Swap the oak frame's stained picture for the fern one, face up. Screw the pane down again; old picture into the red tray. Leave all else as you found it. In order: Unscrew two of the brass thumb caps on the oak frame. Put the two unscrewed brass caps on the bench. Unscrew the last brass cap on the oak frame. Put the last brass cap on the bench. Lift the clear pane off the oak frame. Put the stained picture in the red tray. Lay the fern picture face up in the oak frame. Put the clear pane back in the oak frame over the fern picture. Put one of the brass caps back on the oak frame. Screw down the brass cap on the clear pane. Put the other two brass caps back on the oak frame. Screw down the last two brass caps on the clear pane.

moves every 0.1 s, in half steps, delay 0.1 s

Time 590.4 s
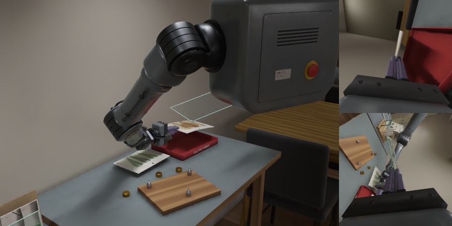C519 R557594570411521460481402491002e681583553 L507648622569507572496600495003e464597506

L502510504500500502500
L500508502
hold
hold
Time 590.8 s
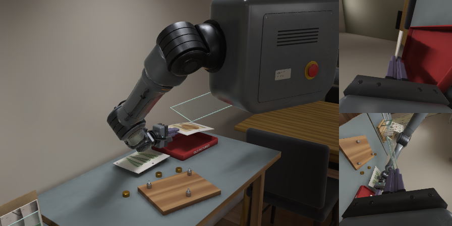C519 R557594570411521460481402491002e681583553 L508651623569507572495600495003e466597508

hold
L500504500498500502500
L500510500496500504500
L500518502493500507500
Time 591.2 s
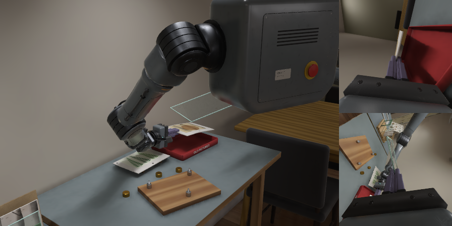C519 R557594570411521460481402491002e681583553 L508651623569509572494600494003e466597508

L500526502489500509500
L502530502485500512500
L502530500485500514500
L500522500491500509500
